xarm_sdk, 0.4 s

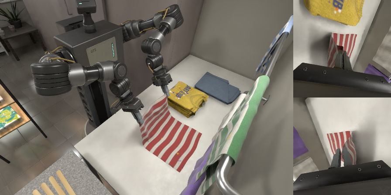R 563 -163 1008, 54 4 -84, -84 -4 -54, 9. L 565 80 1015, 54 -3 -84, 84 -4 54, 2. Base. Camera 852 -518 1649, -41 56 -72, 78 62 4
right.set_servo_cartesian([563.0, -162.6, 1008.5, -147.0, 0.4, -86.7])
right.set_gripper_position(73)
left.set_servo_cartesian([565.2, 79.7, 1014.9, 147.1, 0.1, 86.9])
left.set_gripper_position(15)
base.move(0.0, 0.0, 0.0)

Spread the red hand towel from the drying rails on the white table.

right.set_servo_cartesian([517.8, -160.0, 965.0, -154.1, 0.1, -88.3])
right.set_gripper_position(45)
left.set_servo_cartesian([518.7, 82.1, 970.0, 154.2, -0.2, 87.7])
left.set_gripper_position(0)
base.move(-0.1, 0.0, 0.0)
